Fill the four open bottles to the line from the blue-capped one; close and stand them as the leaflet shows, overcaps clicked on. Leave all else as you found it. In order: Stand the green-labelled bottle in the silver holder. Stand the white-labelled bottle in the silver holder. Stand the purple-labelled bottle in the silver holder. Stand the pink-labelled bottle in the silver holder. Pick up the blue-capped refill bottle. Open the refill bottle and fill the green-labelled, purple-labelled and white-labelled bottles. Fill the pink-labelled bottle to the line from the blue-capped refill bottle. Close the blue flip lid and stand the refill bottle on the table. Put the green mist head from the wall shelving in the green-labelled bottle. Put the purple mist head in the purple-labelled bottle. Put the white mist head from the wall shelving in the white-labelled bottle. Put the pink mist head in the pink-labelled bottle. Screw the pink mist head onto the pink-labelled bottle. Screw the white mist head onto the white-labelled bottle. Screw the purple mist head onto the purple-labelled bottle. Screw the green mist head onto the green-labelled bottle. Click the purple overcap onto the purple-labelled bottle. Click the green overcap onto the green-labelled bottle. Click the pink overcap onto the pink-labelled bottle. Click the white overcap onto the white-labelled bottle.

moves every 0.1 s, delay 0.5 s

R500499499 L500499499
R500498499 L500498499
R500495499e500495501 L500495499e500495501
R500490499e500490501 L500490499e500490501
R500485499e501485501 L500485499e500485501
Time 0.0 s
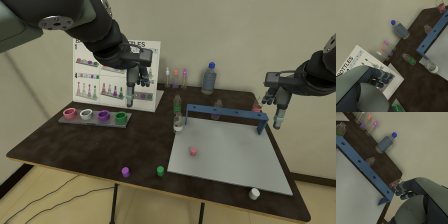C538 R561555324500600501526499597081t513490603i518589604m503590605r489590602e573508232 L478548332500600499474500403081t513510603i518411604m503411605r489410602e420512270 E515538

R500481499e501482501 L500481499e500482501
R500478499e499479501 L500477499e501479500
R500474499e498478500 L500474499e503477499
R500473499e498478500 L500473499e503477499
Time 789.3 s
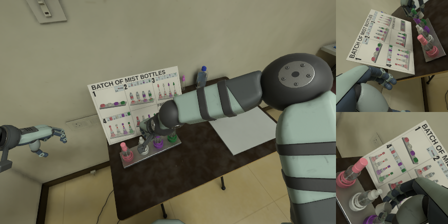C548 R475625332501600499439501579013t512526604i520552605m505552605r491536547e545536299 L402611312500600499450500413050t512492604i520430605m505430605r492466555e371581236 E500548

hold
hold
hold
Rt502510498
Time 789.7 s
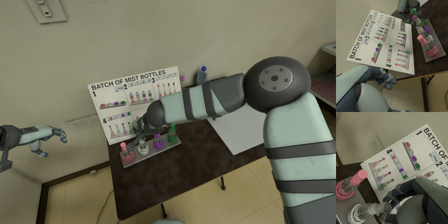C548 R469625332500600500440500580013t512526604i520552605m505552605r491536547e540537299 L402611312500600500450499413050t512492604i520430605m505430605r492466555e371581236 E500548

hold
hold
hold
hold
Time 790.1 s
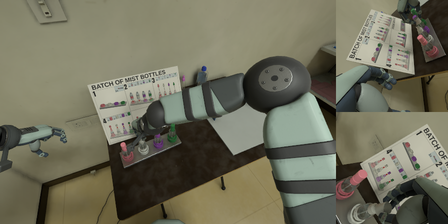C548 R469625332500600500440500580013t512526604i520552605m505552605r491536547e540537299 L402611312500600500450500413050t512492604i520430605m505430605r492466555e371581236 E500548

hold
hold
hold
hold
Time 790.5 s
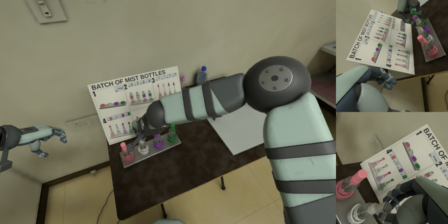C548 R469625332500600500440500580013t512526604i520552605m505551605r491536547e540537299 L402611312500600500450500413050t512492604i520430605m505430605r492466555e371581236 E500548

hold
R499500501502500502500
R498500502504500504500
R499500502505500505500
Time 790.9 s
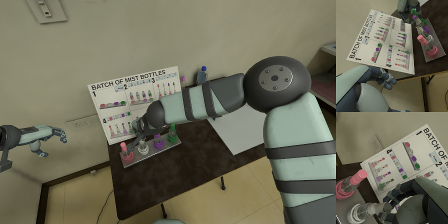C548 R469625332500600500440500580013t512526604i520552605m505551605r491536547e540537299 L402611312500600500450500413050t512492604i520430605m505430605r492466555e371581236 E500548

R499500502505500504500
R499501502504500503500
R500502500
R501503499
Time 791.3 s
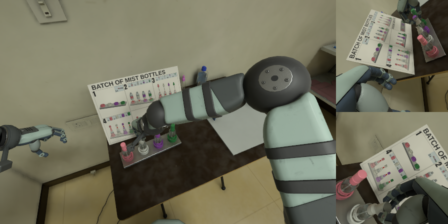C548 R469625333498600502440498580013t512526604i520552605m505551605r491536547e541537299 L402611312500600500450500413050t512492604i520430605m505430605r492466555e371581236 E500548

R501504499
R501505499
R501505499
R501505499
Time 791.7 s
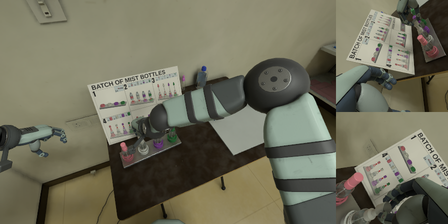C548 R468626334493599508440490579013t512526604i520552605m505551605r491536547e541538300 L402611312500600500450500413050t512492604i520430605m505430605r492466555e371581236 E500548

R501504499
R501503499
R500503499
R500502499
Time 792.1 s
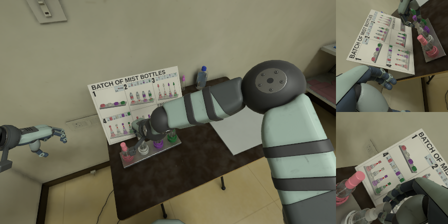C548 R468628334493599508440489579013t512526604i520552605m505551605r491536547e541539300 L402611312500600500450500413050t512492604i520430605m505430605r492466555e371581236 E500548

R501502499
hold
R501502499
R501502499
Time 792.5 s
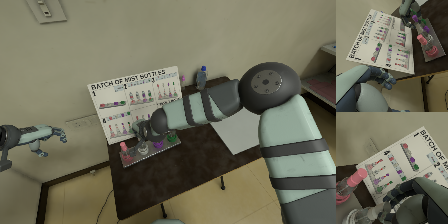C548 R468630334493599508440490579013t512526604i520552605m505551605r491536547e541541301 L402611312500600500450500413050t512492604i520430605m505430605r492466555e371581236 E500548

R501502499
R501502499
R501503499t502512496
R501504499t502513496i498493498m500495498
